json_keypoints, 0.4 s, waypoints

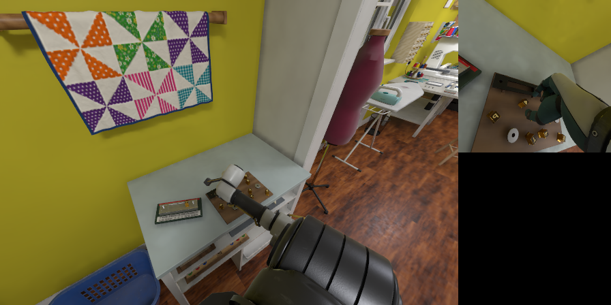R 418 -500 90, -5 -7 -100, 79 -61 0, 20, tips 16 23 125, 16 71 125, 7 43 74, -10 40 66, -21 40 59. Base. Head -50 39. Camera 46 -71 770, 51 -59 -63, -76 -65 0
{"arm": {"points": [424.3, -491.7, 209.9, 402.5, -488.3, 90.3, 434.0, -512.3, 90.5], "thumb": [15.5, 22.6, 124.9], "index": [15.5, 71.1, 125.3], "middle": [6.7, 43.3, 74.4], "ring": [-10.2, 40.0, 65.9], "little": [-21.4, 39.8, 58.9]}, "base": [0.0, 0.0, 0.000], "head": [-0.865, 0.674]}

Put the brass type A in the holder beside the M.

{"arm": {"points": [379.1, -562.9, 189.6, 341.0, -582.1, 75.8, 372.4, -605.4, 76.0], "thumb": [15.5, 22.2, 124.9], "index": [15.4, 71.9, 125.4], "middle": [6.7, 43.5, 74.0], "ring": [-10.2, 40.4, 65.2], "little": [-21.3, 39.3, 59.4]}, "base": [-0.1, -0.1, 0.000]}
